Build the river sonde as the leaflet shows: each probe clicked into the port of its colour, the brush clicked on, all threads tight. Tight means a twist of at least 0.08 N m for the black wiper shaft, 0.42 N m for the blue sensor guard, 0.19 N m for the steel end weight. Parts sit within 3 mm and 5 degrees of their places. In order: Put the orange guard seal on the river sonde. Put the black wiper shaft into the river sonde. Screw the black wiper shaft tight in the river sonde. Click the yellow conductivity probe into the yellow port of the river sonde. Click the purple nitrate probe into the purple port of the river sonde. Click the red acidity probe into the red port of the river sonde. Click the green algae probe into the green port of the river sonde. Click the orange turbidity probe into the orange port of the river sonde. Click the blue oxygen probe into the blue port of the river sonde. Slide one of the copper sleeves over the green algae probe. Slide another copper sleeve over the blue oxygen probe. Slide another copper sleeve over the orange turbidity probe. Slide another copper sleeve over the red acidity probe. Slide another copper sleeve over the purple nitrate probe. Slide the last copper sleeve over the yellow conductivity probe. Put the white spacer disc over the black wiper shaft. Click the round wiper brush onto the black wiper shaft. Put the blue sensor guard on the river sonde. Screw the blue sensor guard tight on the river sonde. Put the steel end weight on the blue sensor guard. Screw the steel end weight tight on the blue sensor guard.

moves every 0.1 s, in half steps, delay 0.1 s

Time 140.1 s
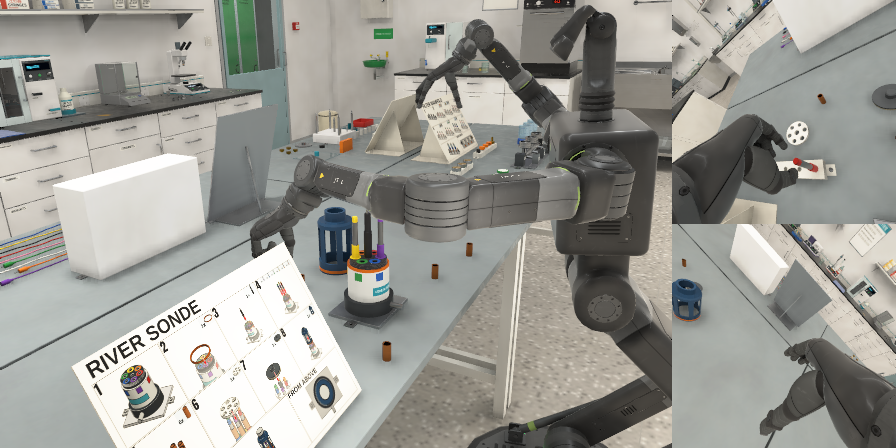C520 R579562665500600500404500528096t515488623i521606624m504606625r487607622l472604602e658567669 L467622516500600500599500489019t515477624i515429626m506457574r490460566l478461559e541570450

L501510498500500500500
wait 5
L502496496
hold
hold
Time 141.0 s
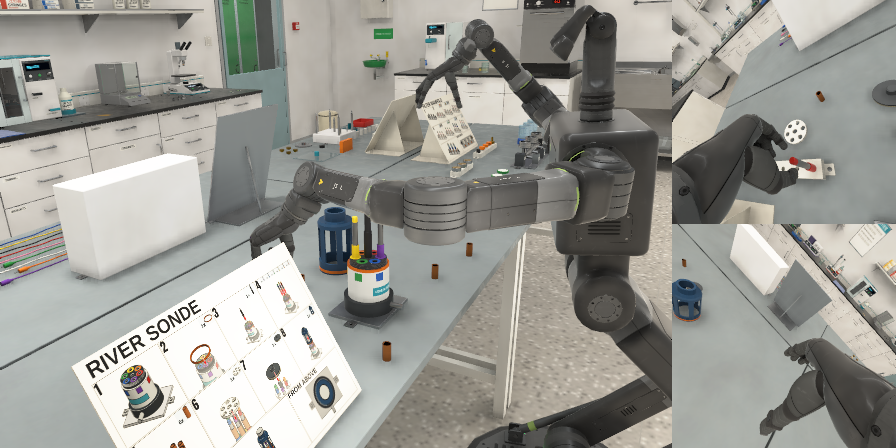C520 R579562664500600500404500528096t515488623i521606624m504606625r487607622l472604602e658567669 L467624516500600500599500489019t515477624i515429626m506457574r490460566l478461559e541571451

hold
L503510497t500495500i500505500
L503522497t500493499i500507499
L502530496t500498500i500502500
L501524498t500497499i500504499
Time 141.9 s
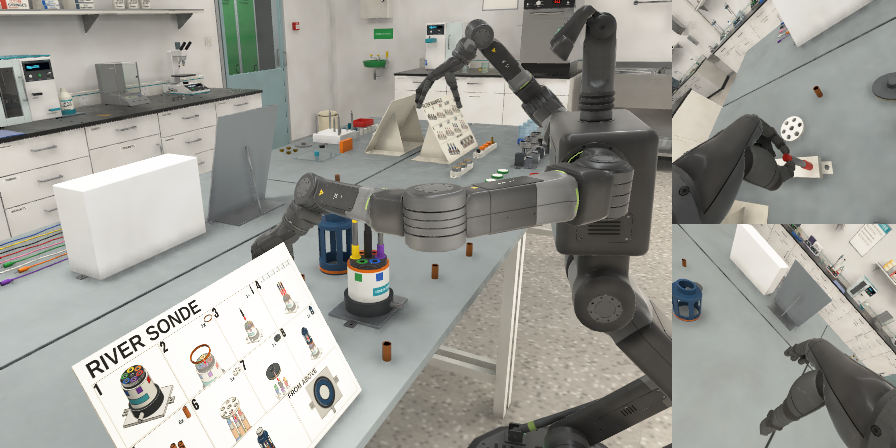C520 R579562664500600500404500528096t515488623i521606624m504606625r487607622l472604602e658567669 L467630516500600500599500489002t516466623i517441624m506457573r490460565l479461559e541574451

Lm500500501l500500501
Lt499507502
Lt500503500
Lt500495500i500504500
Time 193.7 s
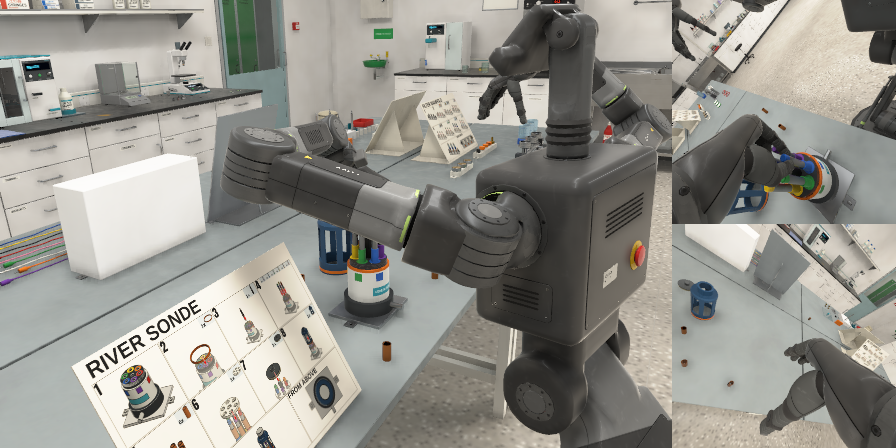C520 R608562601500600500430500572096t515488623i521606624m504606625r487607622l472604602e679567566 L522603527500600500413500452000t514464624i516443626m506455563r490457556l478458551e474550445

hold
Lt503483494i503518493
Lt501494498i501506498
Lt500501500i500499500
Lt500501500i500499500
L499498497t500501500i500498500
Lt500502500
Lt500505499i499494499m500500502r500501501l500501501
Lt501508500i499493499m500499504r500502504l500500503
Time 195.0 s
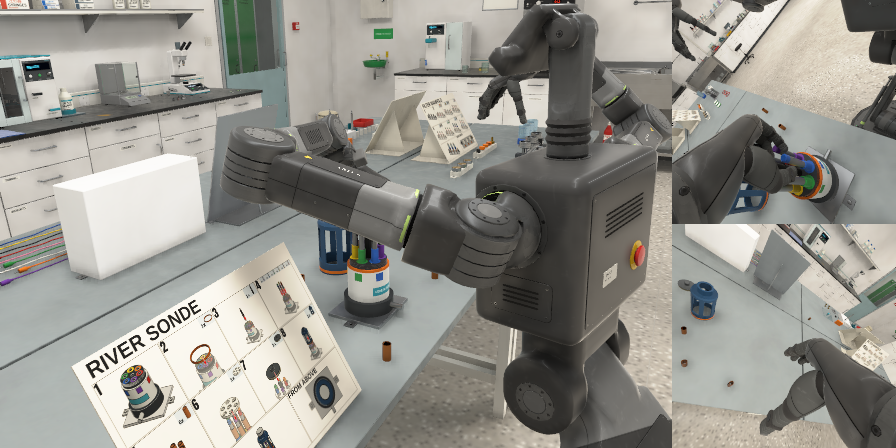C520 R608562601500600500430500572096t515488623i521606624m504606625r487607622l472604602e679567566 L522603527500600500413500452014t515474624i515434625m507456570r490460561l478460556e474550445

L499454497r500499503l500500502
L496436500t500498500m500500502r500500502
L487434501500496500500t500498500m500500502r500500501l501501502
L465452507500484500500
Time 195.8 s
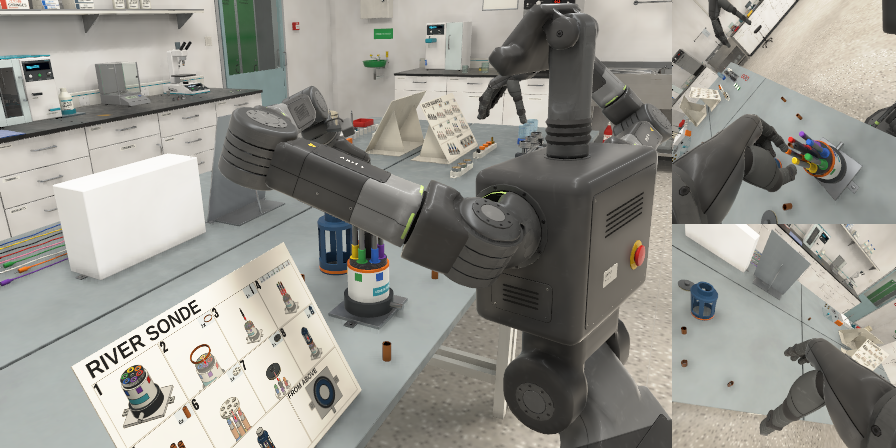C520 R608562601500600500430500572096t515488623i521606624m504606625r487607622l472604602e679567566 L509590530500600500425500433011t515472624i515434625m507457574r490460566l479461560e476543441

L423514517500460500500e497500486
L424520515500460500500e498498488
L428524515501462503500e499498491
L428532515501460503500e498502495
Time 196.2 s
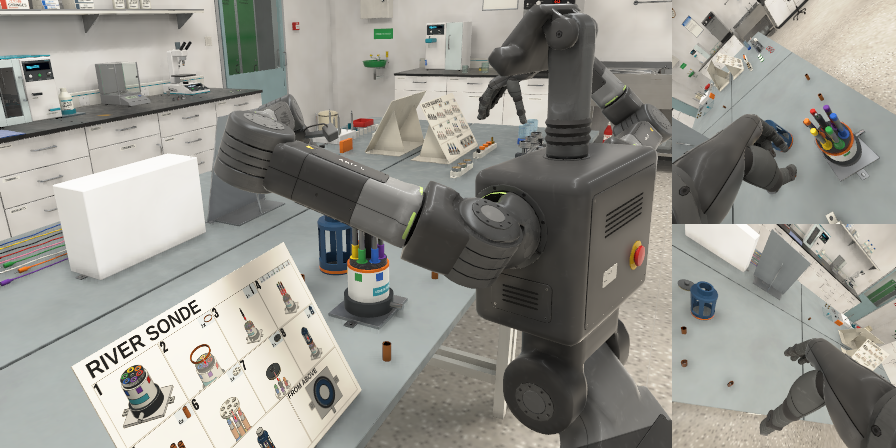C520 R608562601500600500430500572096t515488623i521606624m504606625r487607622l472604602e679567566 L493593534501600499447500415011t515472624i515434625m507457574r490460566l479461560e475544438

Re497504503 L431538514502460501500e497504501
L433540515502460501500
L434544513500460500500
L434546513500460500500
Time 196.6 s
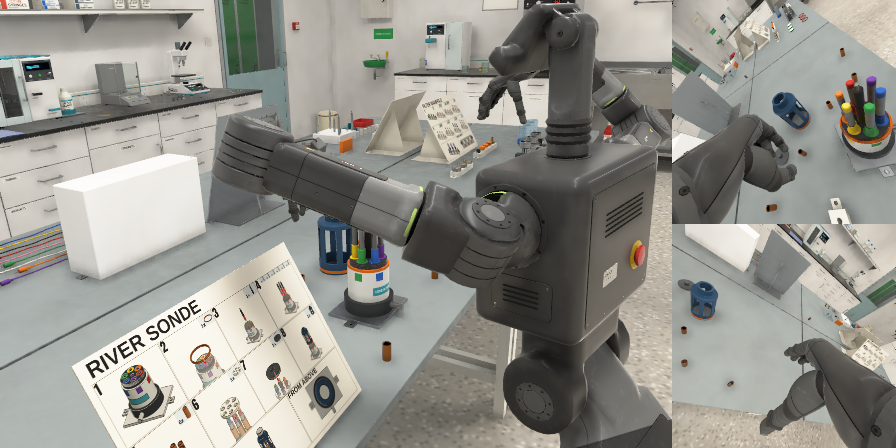C520 R608562601500600500430500572096t515488623i521606624m504606625r487607622l472604602e678567566 L479601538500600500473500404011t515472624i515434625m507457574r490460566l479461560e474545438

L434546513501462503500
L435546514501462503500
L435544514502460501500
L434544513502460501500
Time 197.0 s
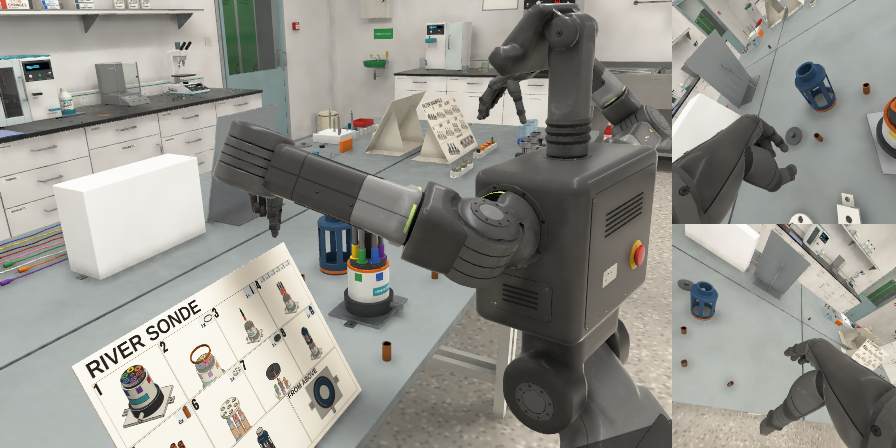C520 R608562601500600500430500572096t515488623i521606624m504606625r487607622l472604602e678567566 L465611541500600500501500400011t515472624i515434625m507457574r490460566l479461560e474547441

L435544514500460500500e498528530
L435546514499460502500e497536532
L434546513501460503500e499536532
Re500500500 L434546513501460503500e502536536
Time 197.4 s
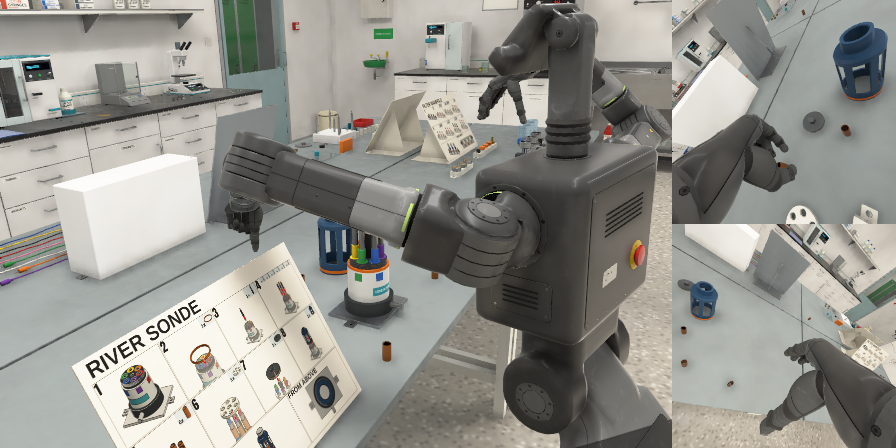C520 R608562601500600500430500572096t515488623i521606624m504606625r487607622l472604602e678567566 L452621545500600499530499404011t515472624i515434625m507457574r490460566l479461560e474552447

L435544514500462500500e505542539
L435542516502462501500e509544541
L436548512502460501500
L441552512499462502500
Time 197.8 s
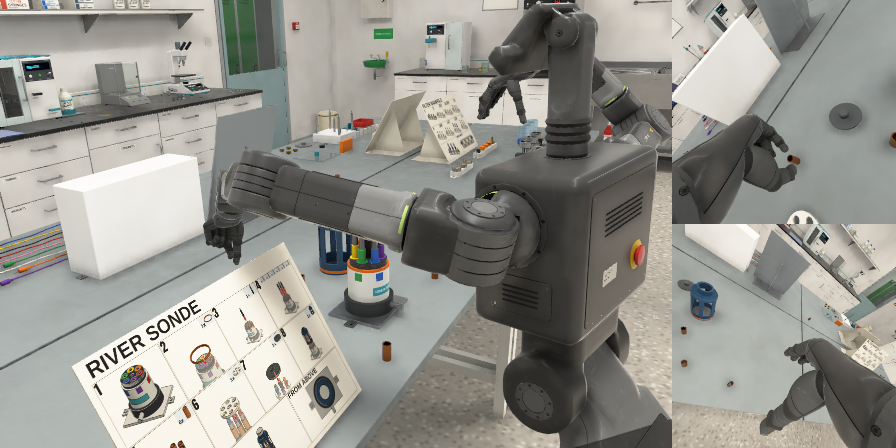C520 R608562601500600500430500572096t515488623i521606624m504606625r487607622l472604602e679567566 L436632548501600500558500418011t515472624i515434625m507457574r490460566l479461560e476563457

L450552511499468502500
L469548506501482503500
L487542501502492501500
L496524498
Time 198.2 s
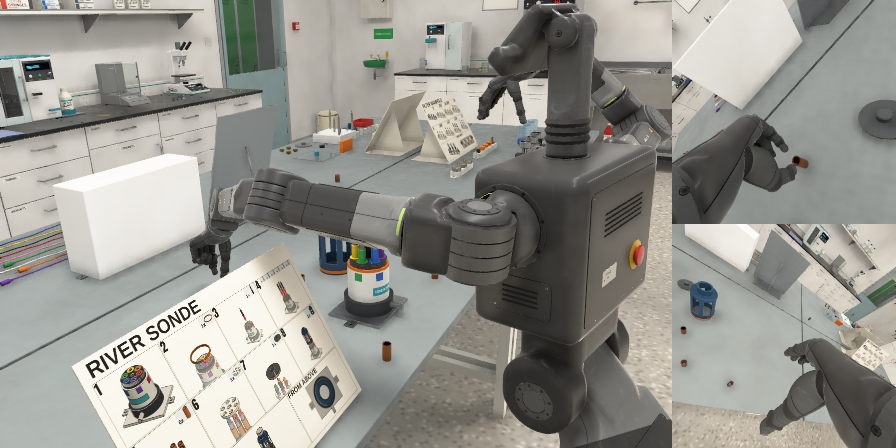C520 R608562601500600500430500572096t515488623i521606624m504606625r487607622l472604602e678567566 L429642550500600500569500428011t515472624i515434625m507457574r490460566l479461560e479570464

L501510498
L501498498
hold
hold
hold
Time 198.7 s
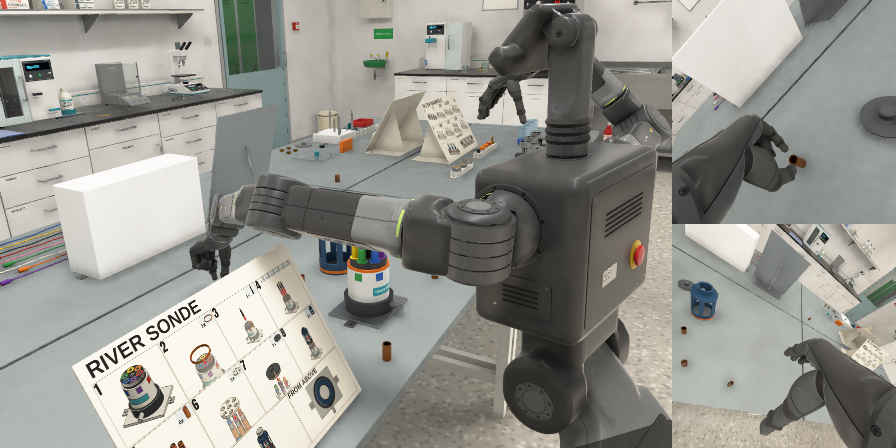C520 R608562601500600500430500572096t515488623i521606624m504606625r487607622l472604602e678567566 L429644550500600500570500428011t515472624i515434625m507457574r490460566l479461560e479573465

L499492497500484500500
L499488497500468500500e508490512
L503484499500462500500e509494515
L502486496500460500500e510500517
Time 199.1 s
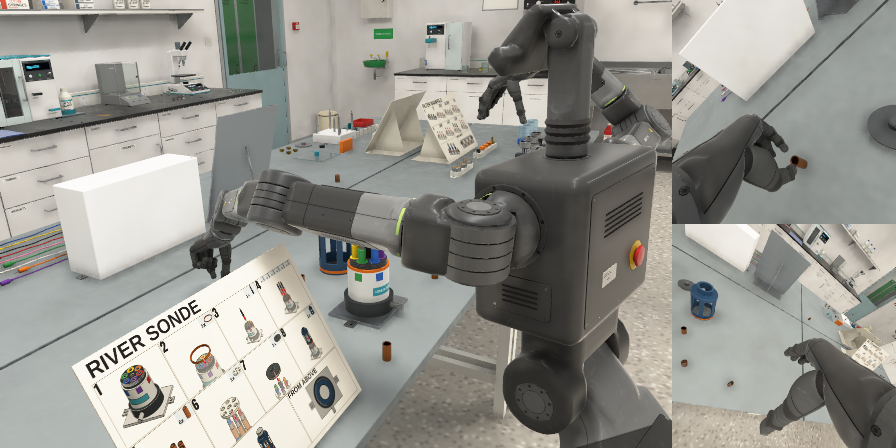C520 R608562601500600500430500572096t515488623i521606624m504606625r487607622l472604602e678567566 L429643550500600500579500439011t515472624i515434625m507457574r490460566l479461560e480572466

L501486498500460500500
L501490498499460502500
L499492497499460502500e520512530
L501492498500462500500e520520526
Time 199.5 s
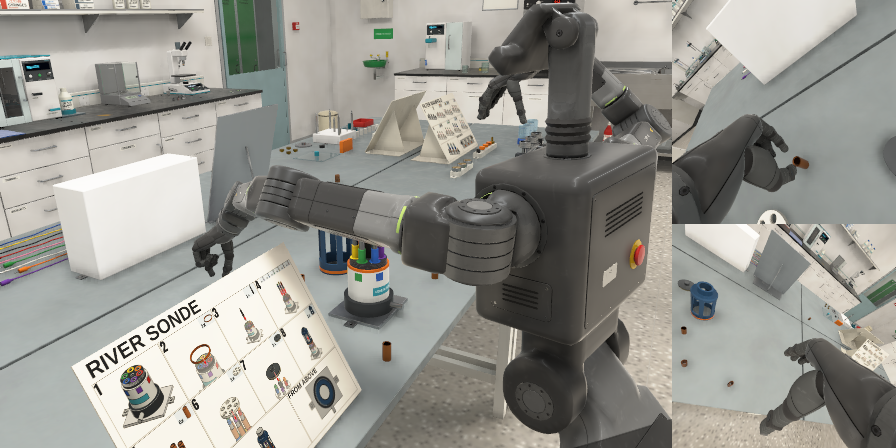C520 R608562601500600500430500572096t515488623i521606624m504606625r487607622l472604602e679567566 L429641550500600500593500464011t515472624i515434625m507457574r490460566l479461560e483571470

L502498496500464500500e522524531
L502500496500466500500
L502514496500478500500
L501522498
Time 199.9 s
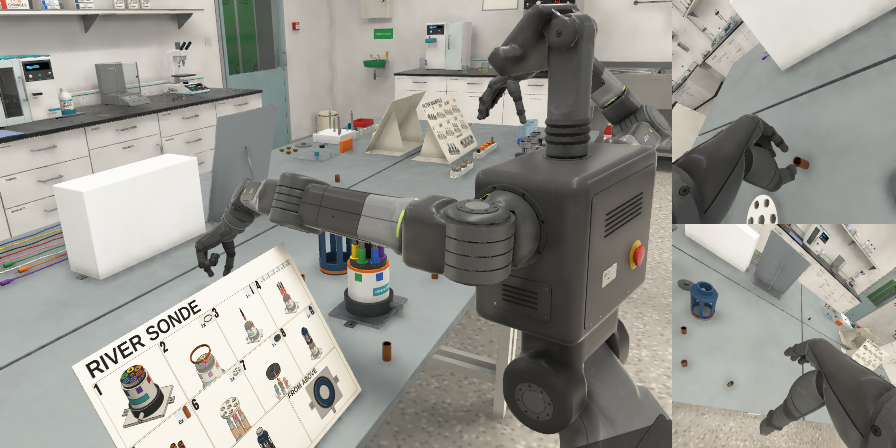C520 R608562601500600500430500572096t515488623i521606624m504606625r487607622l472604602e678567566 L429641550500600500599500488011t515472624i515434625m507457574r490460566l479461560e487575476

L499520497
L499506497
hold
hold
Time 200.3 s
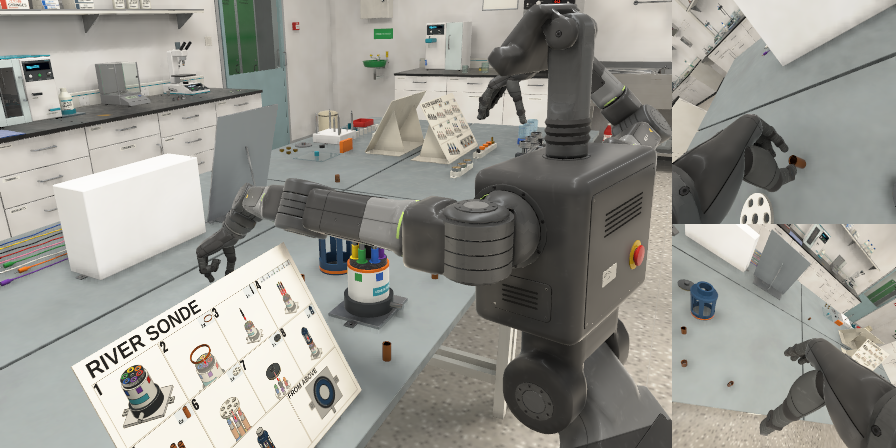C520 R608562601500600500430500572096t515488623i521606624m504606625r487607622l472604602e678567566 L429644550500600500599500490011t515472624i515434625m507457574r490460566l479461560e489578478

hold
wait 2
Le505492509
hold
L501496498500500500500e509488510
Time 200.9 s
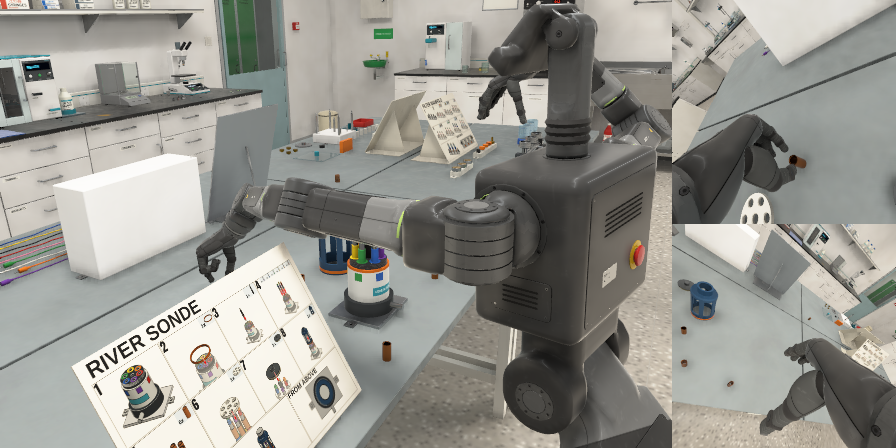C520 R608562601500600500430500572096t515488623i521606624m504606625r487607622l472604602e678567566 L429644550500600500599500490011t515472624i515434625m507457574r490460566l479461560e489578478

hold
hold
hold
L500510496
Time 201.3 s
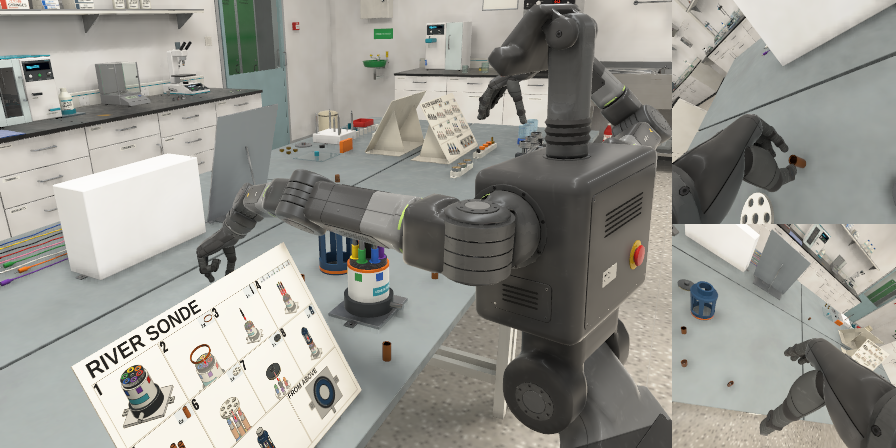C520 R608562601500600500430500572096t515488623i521606624m504606625r487607622l472604602e678567566 L429644550500600500599500490011t515472624i515434625m507457574r490460566l479461560e490576479

L500520496
L501526498
L499520497
L499512497
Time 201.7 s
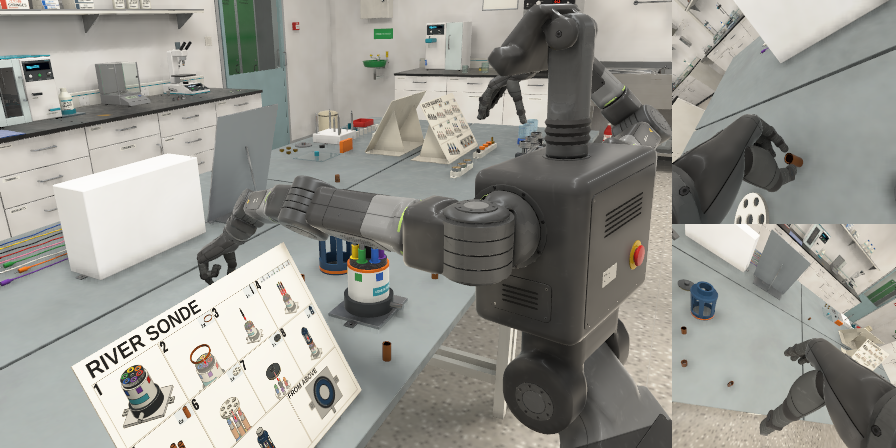C520 R608562601500600500430500572096t515488623i521606624m504606625r487607622l472604602e678567566 L429648550500600500599500490011t515472624i515434625m507457574r490460566l479461560e491579480

Le501512498
hold
hold
L502498496
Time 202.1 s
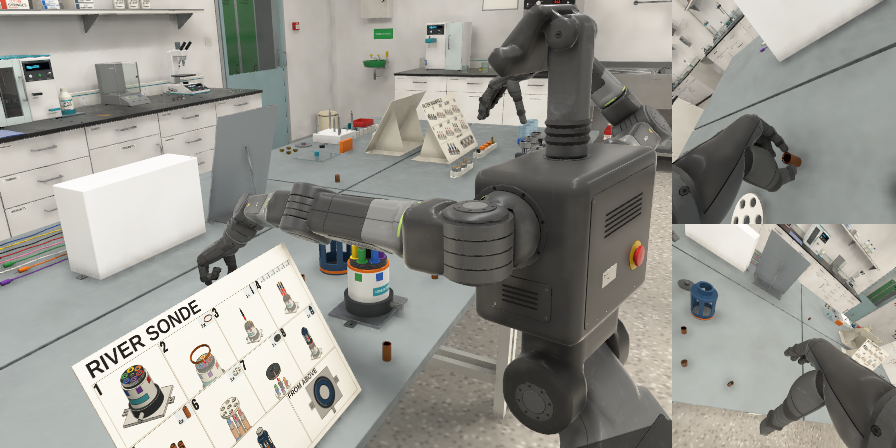C520 R608562601500600500430500572096t515488623i521606624m504606625r487607622l472604602e678567566 L429650550500600500599500490011t515472624i515434625m507457574r490460566l479461560e491581480

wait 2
Lt500498500i500502500
Lt500496500i500504500
Li500504500
Lt499496500i500505500
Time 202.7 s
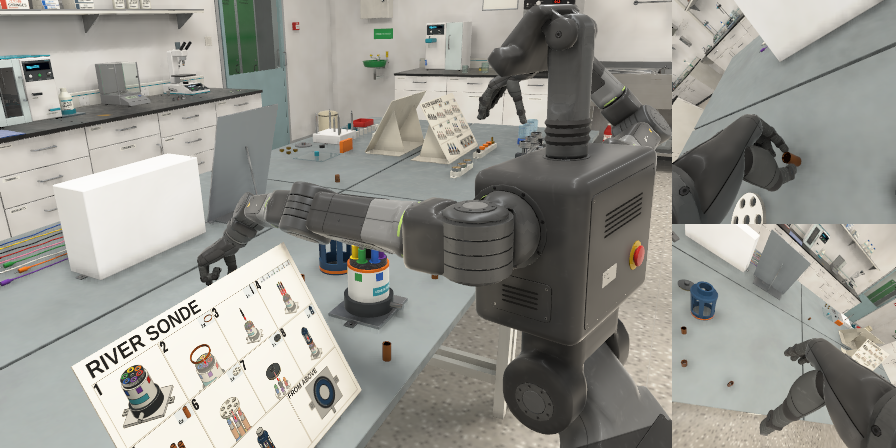C520 R608562601500600500430500572096t515488623i521606624m504606625r487607622l472604602e678567566 L429650550500600500599500490009t515470624i515436625m507457574r490460566l479461560e491581480

Lt499496500i500505500
Lt500499500i500501500
Lt501496498i501505498m500500499r500500499l500500499
Lt501494498i501507498m500500497r500500497l501500497
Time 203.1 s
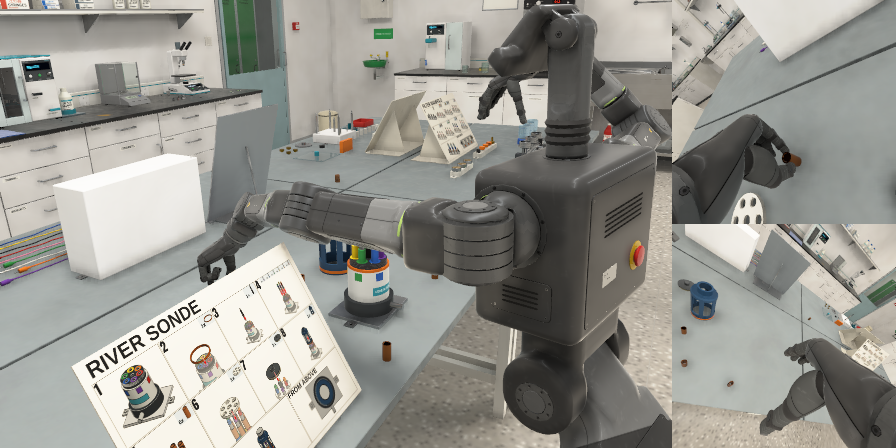C520 R608562601500600500430500572096t515488623i521606624m504606625r487607622l472604602e678567566 L429650550500600500599500490005t515468625i515439626m507457574r490460566l479461560e491581480

L499496497t501492498i501508498
L499484497m500500497r500500497l501500497
L501470498m500500497r500500497l500500498
L502462496m500500497l500500498e488482488
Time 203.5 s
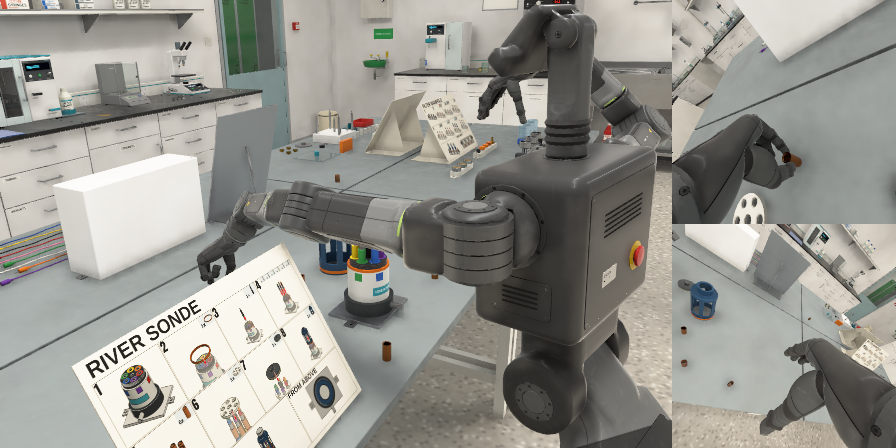C520 R608562601500600500430500572096t515488623i521606624m504606625r487607622l472604602e678567566 L429648550500600500599500490004t515467624i515440626m507456571r490460563l479461556e491581480

L502462496m500500497r500500497l500500498
L500476496
L499488497m500500497r500499498l500499498
hold
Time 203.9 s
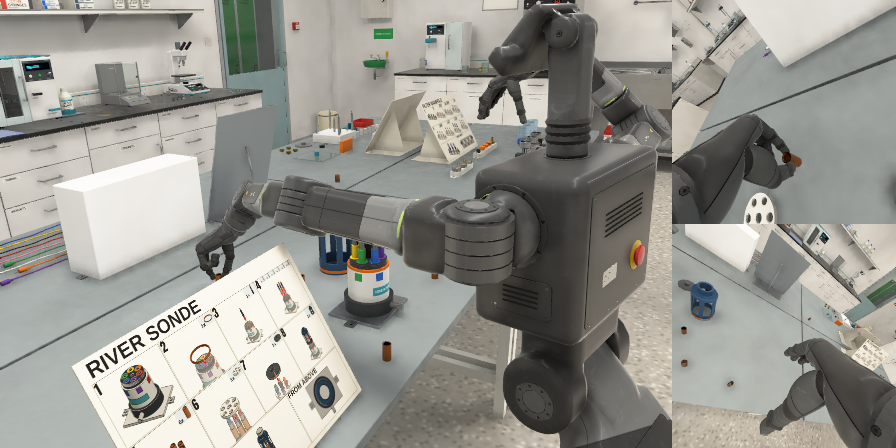C520 R608562601500600500430500572096t515488623i521606624m504606625r487607622l472604602e678567566 L429642550500600500599500490004t515467624i515440626m507456567r490461560l479461554e489577478

hold
Lm500499498r500499499l500499499
hold
L502496496
L511490494500502500500r500499499
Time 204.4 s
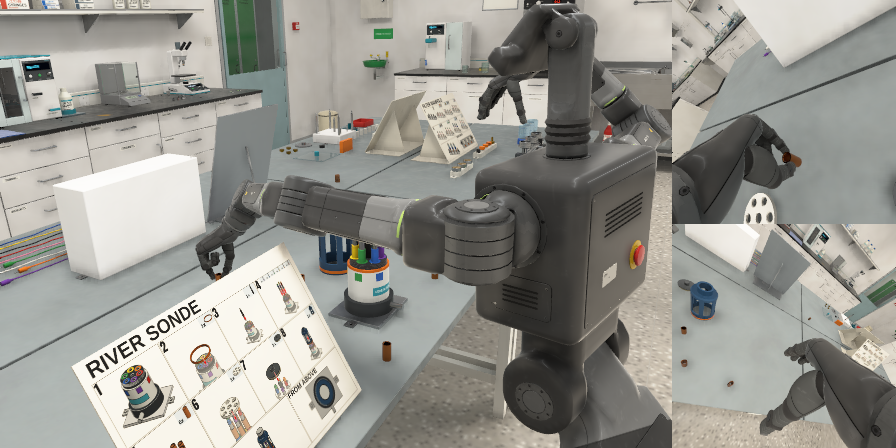C520 R608562601500600500430500572096t515488623i521606624m504606625r487607622l472604602e678567566 L429642550500600500599500490005t515467624i515440626m507455564r490459558l478459552e489577478

L521482492500504500500
L540468487500506500500
L558458481500508500500
L574446475500510500500e472428449
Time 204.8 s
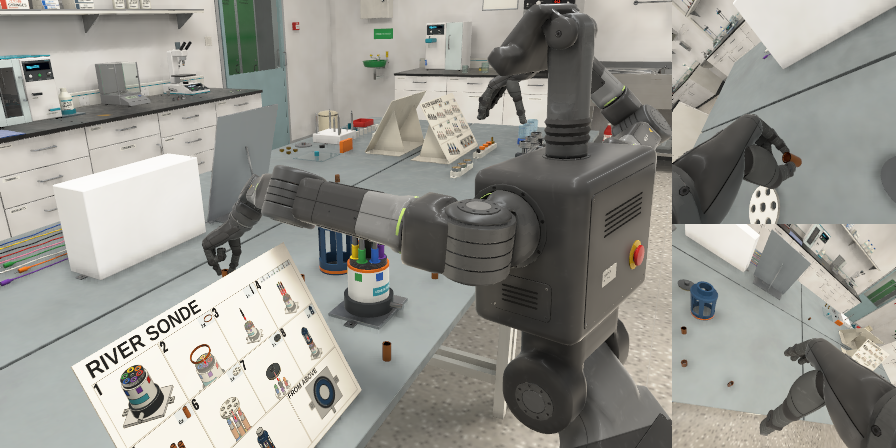C520 R608562601500600500430500572096t515488623i521606624m504606625r487607622l472604602e678567566 L435638549500600500599500487005t515467624i515440626m507455564r490458557l478459552e485571473

L585440473500512500500e481422448
L590436473501514498500
L590436473499514497500
L590436473499514497500
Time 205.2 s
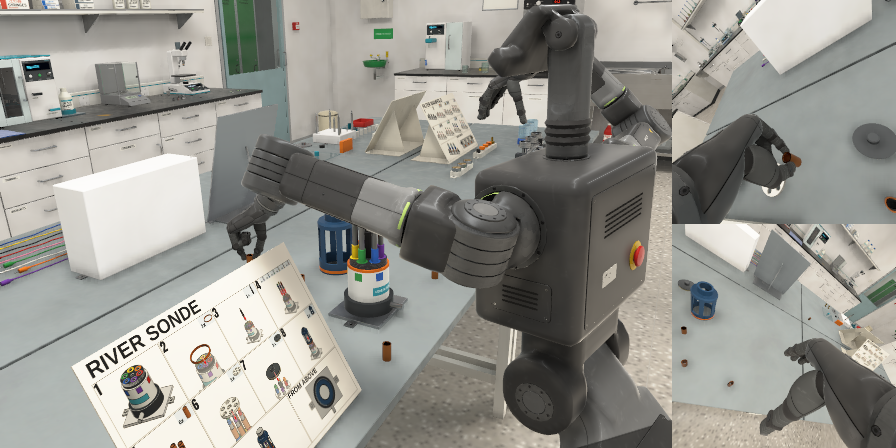C520 R608562601500600500430500572096t515488623i521606624m504606625r487607622l472604602e678567566 L452626544499600501597501478005t515467624i515440626m507455564r490458557l478459552e480557462

L590436473498514499500
L589436475498512499500e508446475
L589438475498512499500e511448479
L589436475501514498500e513450479
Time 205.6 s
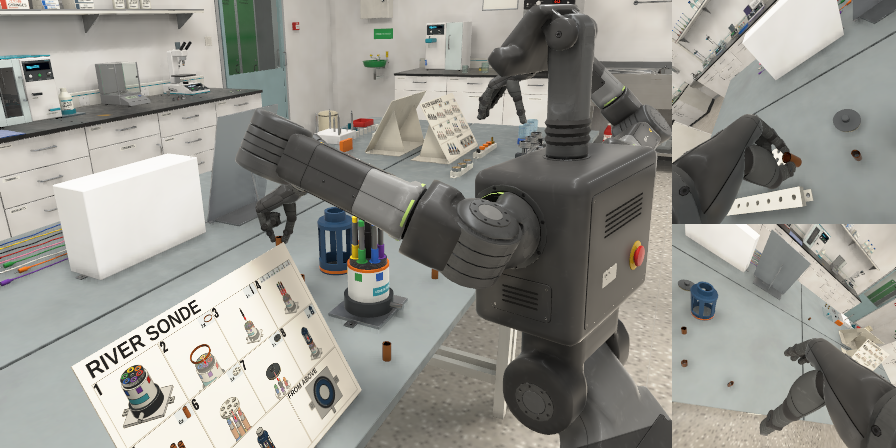C520 R608562601500600500430500572096t515488623i521606624m504606625r487607622l472604602e678567566 L473612538499600500595501468005t515467624i515440626m507455564r490458557l478459552e480543455

L590436473501514498500
L588436472498514499500
L587436474498512499500
L589436475498514499500
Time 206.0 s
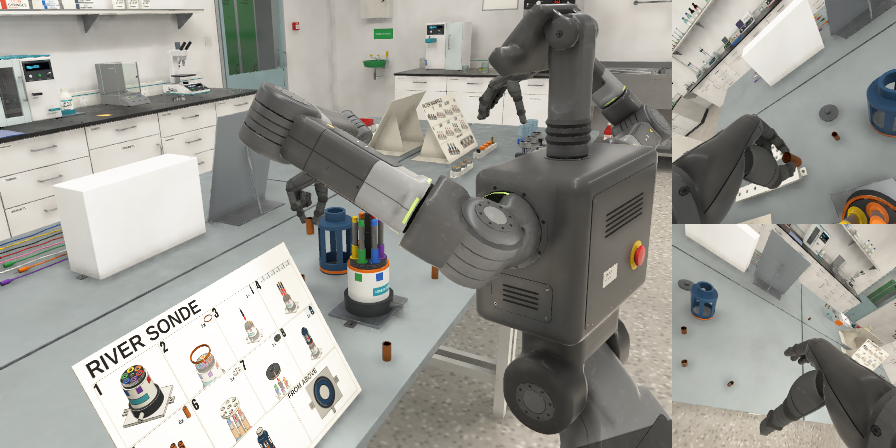C520 R608562601500600500430500572096t515488623i521606624m504606625r487607622l472604602e678567566 L489601534499600500592501460005t515467624i515440626m507455564r490458557l478459552e482536451

L589436475499514497500e527456494
L586440476499512497500e528454495
L579446477500512500500
L561470480500510500500
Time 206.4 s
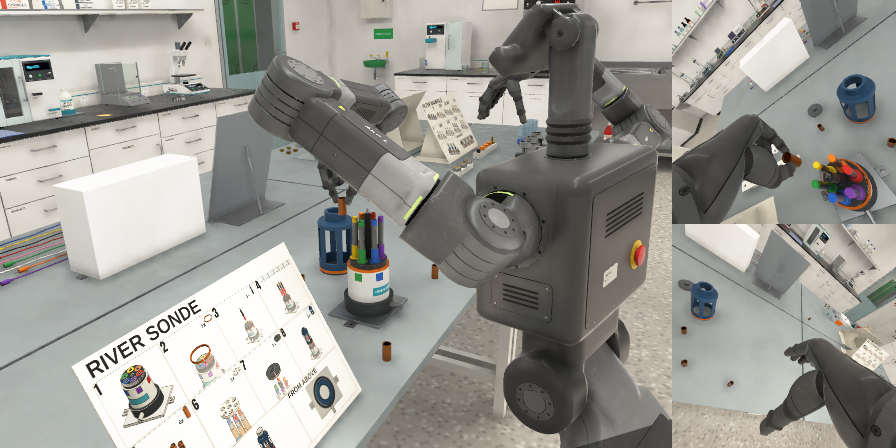C520 R608562601500600500430500572096t515488623i521606624m504606625r487607622l472604602e678567566 L507589529500600500588501452005t515467624i515440626m507455564r490458557l478459552e487528449

L540498487
L520520493499502497500
L506530496
L499522497
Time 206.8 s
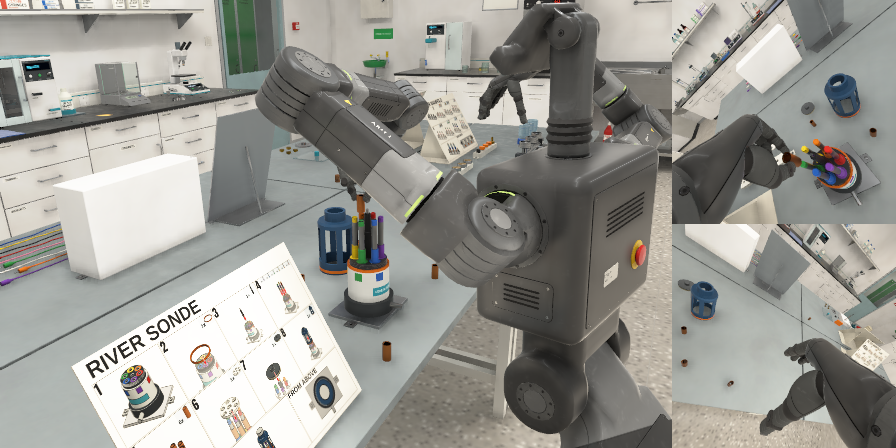C520 R608562601500600500430500572096t515488623i521606624m504606625r487607622l472604602e678567566 L515589527500600500586500449005t515467624i515440626m507455564r490458557l478459552e490525450

L499508497
hold
hold
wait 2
L498506499
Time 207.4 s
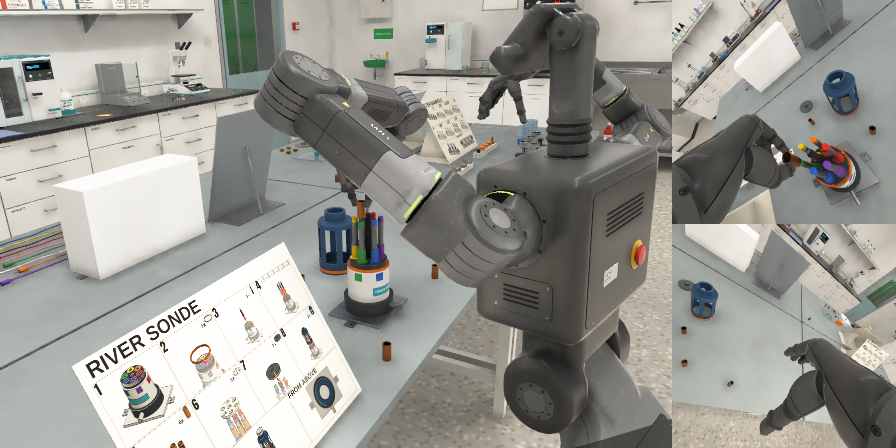C520 R608562601500600500430500572096t515488623i521606624m504606625r487607622l472604602e678567566 L515591527500600500586500448005t515467624i515440626m507455564r490458557l478459552e489526451

L498514499
L499516497
L499512497501500503500
L499508497
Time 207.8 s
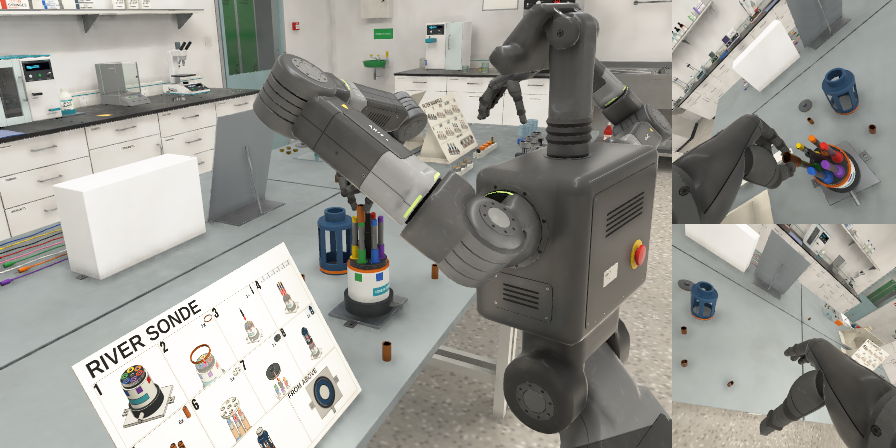C520 R608562601500600500430500572096t515488623i521606624m504606625r487607622l472604602e678567566 L514594527500600500586500448005t515467624i515440626m507455564r490458557l478459552e489527452

hold
hold
hold
L497516497509500495500
L498534495517500490500e477520482
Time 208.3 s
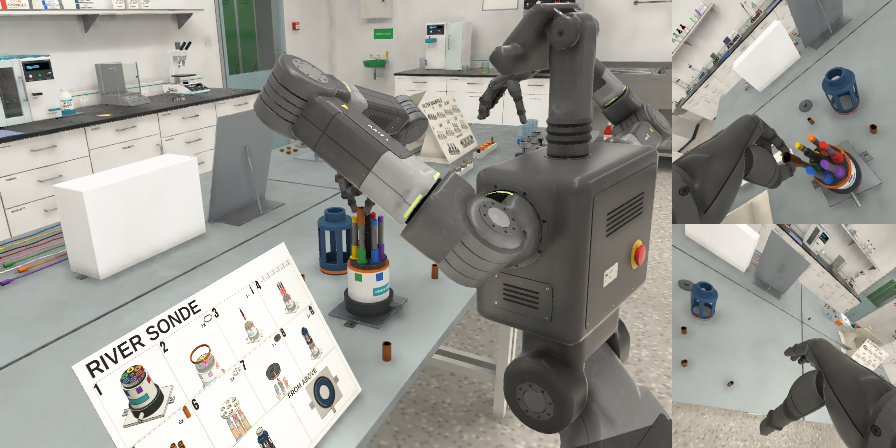C520 R608562601500600500430500572096t515488623i521606624m504606625r487607622l472604602e678567566 L514595527499600501586501448005t515467624i515440626m507455564r490458557l478459552e488528452

L497546492521500487500e472528479
L496544494521500487500
L498538495513500490500
L500530496
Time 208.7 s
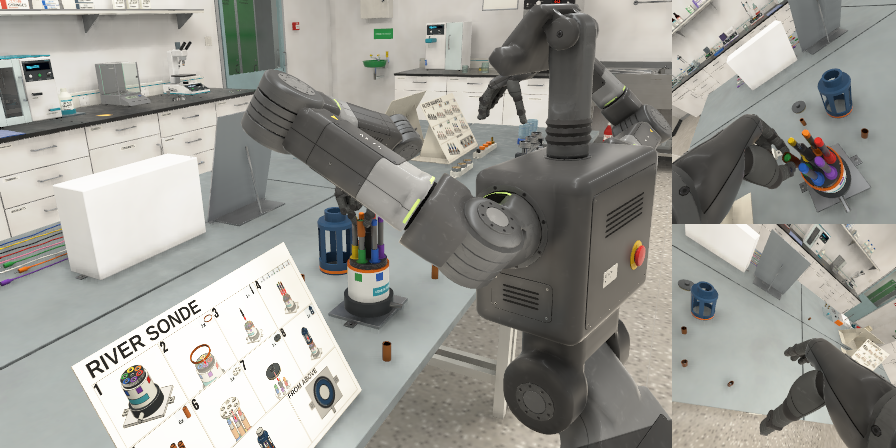C520 R608562601500600500430500572096t515488623i521606624m504606625r487607622l472604602e678567566 L514603527507599513586501449005t515467624i515440626m507455564r490458557l478459552e483533449

L501516498
hold
hold
hold
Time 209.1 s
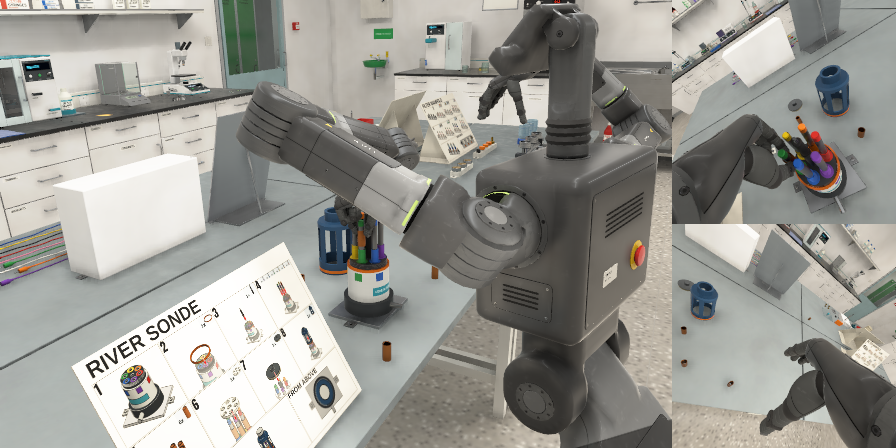C520 R608562601500600500430500572096t515488623i521606624m504606625r487607622l472604602e678567566 L515607527508599515586500449005t515467624i515440626m507455564r490458557l478459552e482536449

hold
Ri499500500m500493500r500499500
Ri497500500m500467494r500480501l501492504
Ri495500500m501445473r501448487l503463506
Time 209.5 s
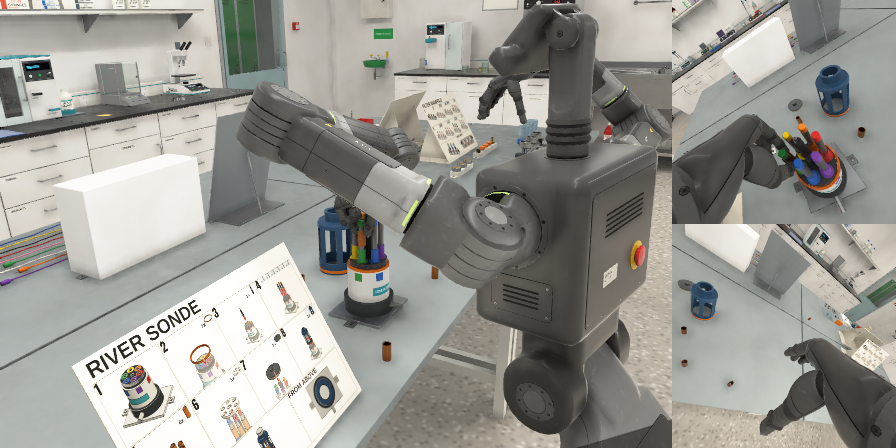C520 R608562601500600500430500572096t515488623i521606624m504605625r487606622l472604602e678567566 L514607526508599515586500448005t515467624i515440626m507455564r490458557l478459552e482536449

Ri495500500m502449457r502437457l507439486
Rm502472461r502458447l506447460
Rm501492478r502486461l505473456
Rm500497492r501499487l501496474
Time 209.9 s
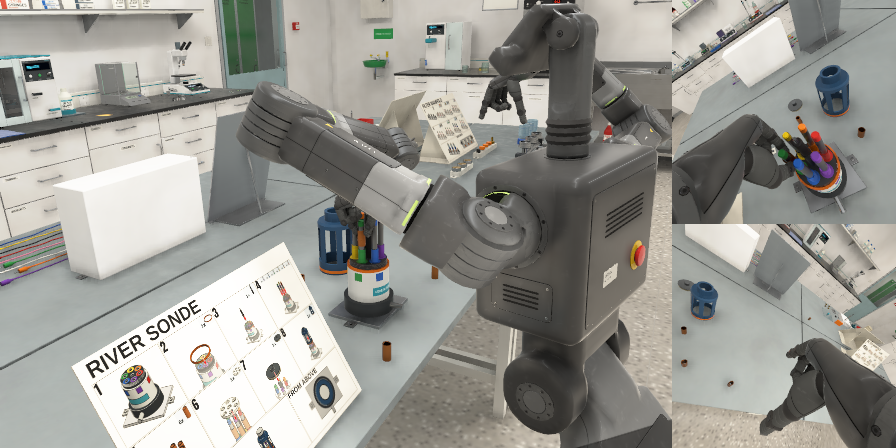C520 R608562601500600500430500572072t515488623i515605624m506545585r489540583l478543590e678567566 L514607526508599515586500448005t515467624i515440626m507455564r490458557l478459552e482536449

Rm500500494r500500498l500500491
Rr500500498
Rr500501497l500500498
Rr500500498l500500498
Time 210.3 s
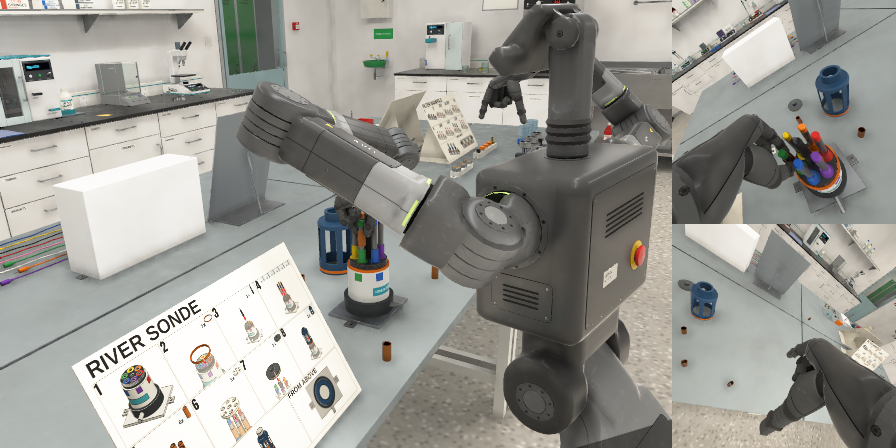C520 R608562601500600500430500572072t515488623i515605624m506544575r490540569l479538563e678567566 L514607526508599515586500448005t515467624i515440626m507455564r490458557l478459552e482536449

Rr500500498
Rr500500499l500500498
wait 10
Lt501496499i501505499
Lt500499500i500501500
Lt500501500i500499500
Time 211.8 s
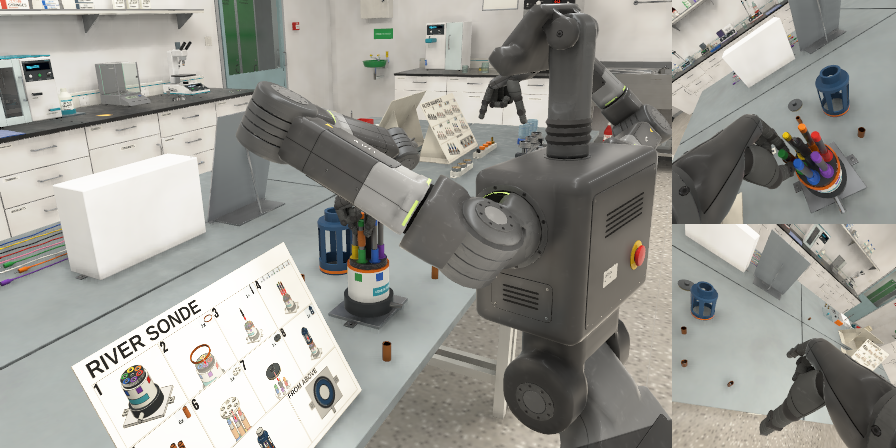C520 R608562601500600500430500572072t515488623i515605624m506544574r490540566l478539560e678567566 L514607526508599515586500448005t515467624i515440626m507455564r490458557l478459552e482536449

Lt500502500i500499500
Lt500502500i500498500
Lt500502500i500498500
Lt500501500i499497500m500500501r500500501l500500501
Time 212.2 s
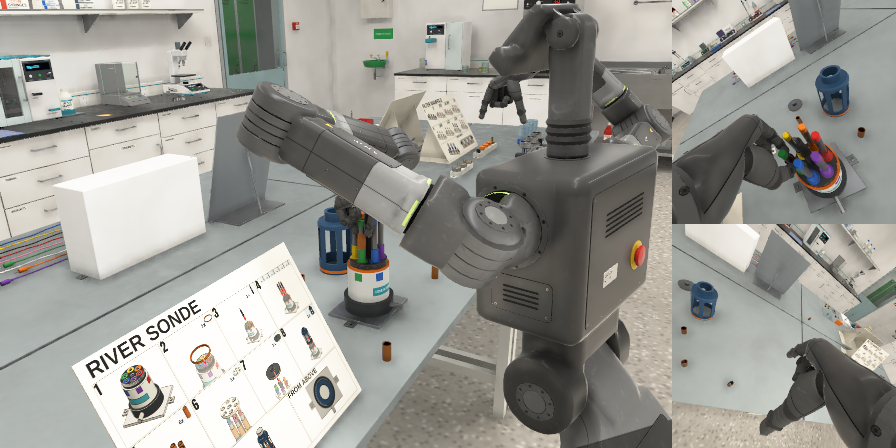C520 R608562601500600500430500572072t515488623i515605624m506544574r490540566l478539560e678567566 L514607527508599515586500448008t515470624i516438626m507455564r490458557l478459552e482536449

Lm500499503r500500503l501502503
Li500499499m499501507r500501504
Lm499500505r500501502l501502503
L499492497m499499504r500500502l500501503
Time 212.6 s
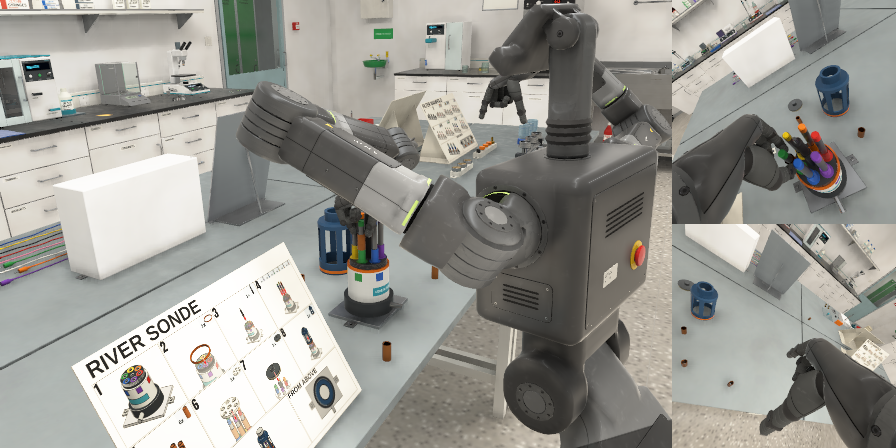C520 R608562601500600500430500572072t515488623i515605624m506544574r490540566l478539560e678567566 L514607526508599515586500448010t515470624i515435626m507455567r490459560l479461555e482536449

L499472497m500500502r500500502l500500502
L497448497m500500502l500500502
L496430494r500500502l500500502e512464472
L487428484500502500500m500500502r500500502
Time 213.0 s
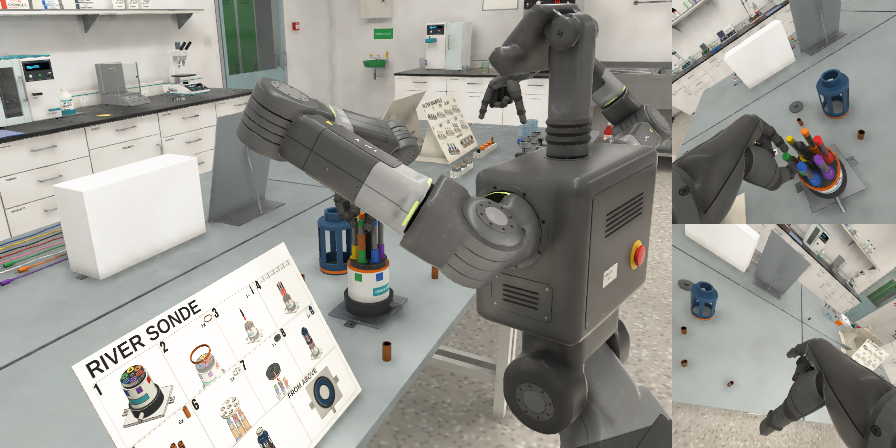C520 R608562601500600500430500572072t515488623i515605624m506544574r490540566l478539560e678567566 L514602526508598515586501448010t515470624i515435625m506456571r490459563l479461557e482534447

L472442464499504502500
L453462443497506503500r500500502l500499501
L440476427497508503500m500501501r500501501
L431480416497508503500r500501501e478524388
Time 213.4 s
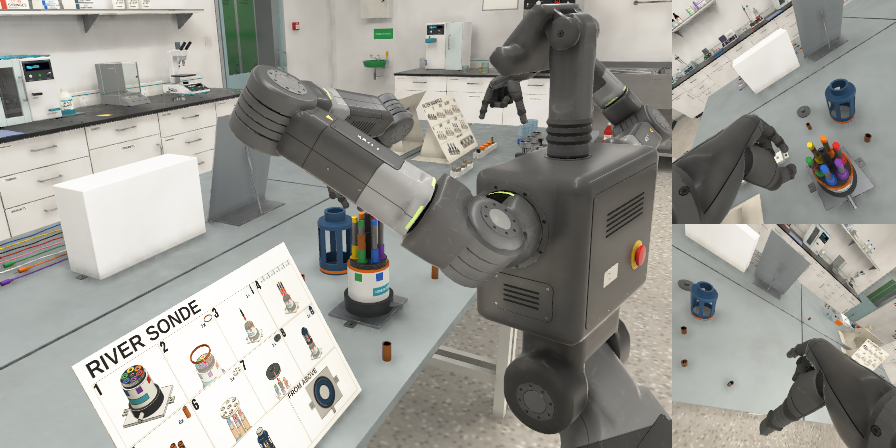C520 R608562601500600500430500572072t515488623i515605624m506544574r490540566l478539560e678567566 L509590520508599514584501446010t515470624i515435625m506456573r490459565l478461559e481530435

L430482414495508502500e484530384
L430482414494508504500e490538385
L429482416494508504500e495548389
L429482416494508504500e502554394
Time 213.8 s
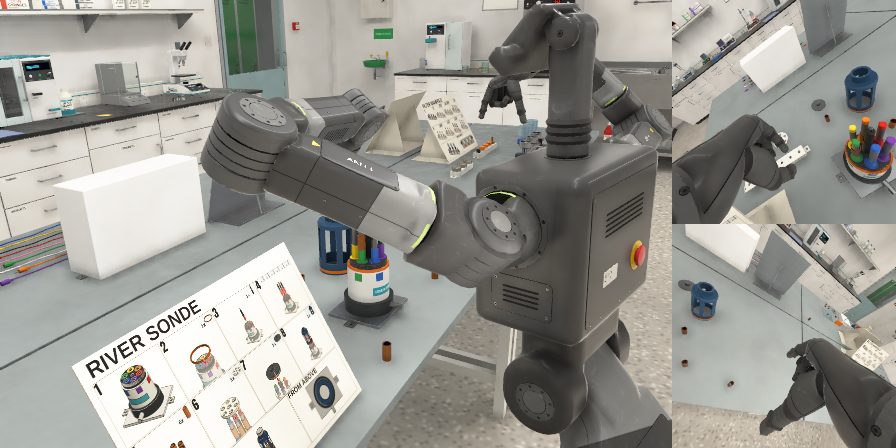C520 R608562601500600500430500572072t515488623i515605624m506544574r490540566l478539560e678567566 L495587503506599511581501441009t515470624i515435625m506457574r490460566l478461560e477537411

L428482415495508502500e509558397
L429482416495508502500
L429482416496508505500
L429482416496508505500
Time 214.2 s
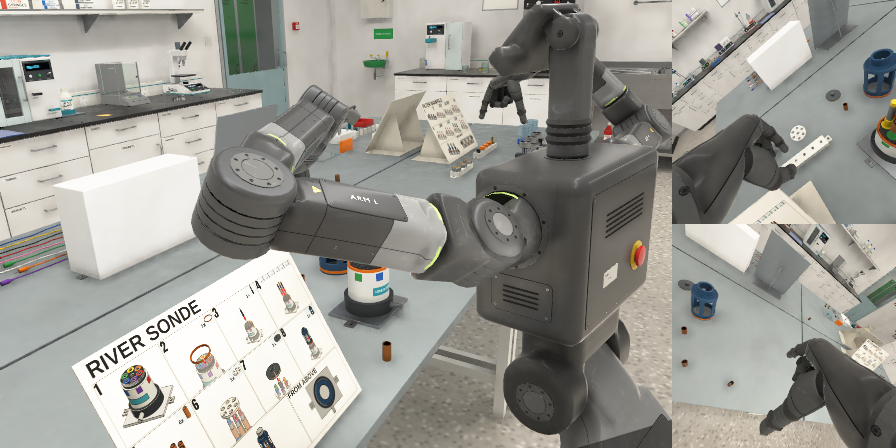C520 R608562601500600500430500572072t515488623i515605624m506544574r490540566l478539560e678567566 L480583485505600507577501437009t515470624i515435625m506457574r490460566l478461560e479549390

L429482416494508504500
L429480416494508504500
L429482416494508504500
L432482419495506502500
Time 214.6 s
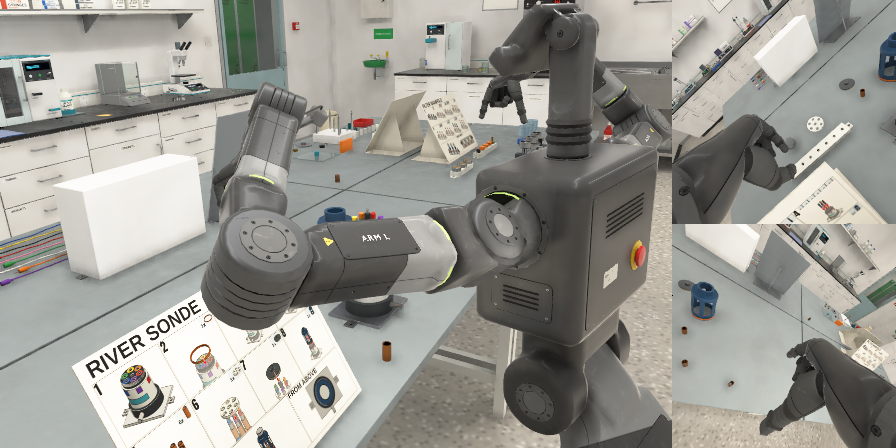C520 R608562601500600500430500572072t515488623i515605624m506544574r490540566l478539560e678567566 L466579468502600504574501432009t515470624i515435625m506457574r490460566l478461560e483562376

L438484426495506502500
L450486439497506503500
L465492459497504503500
L479494478
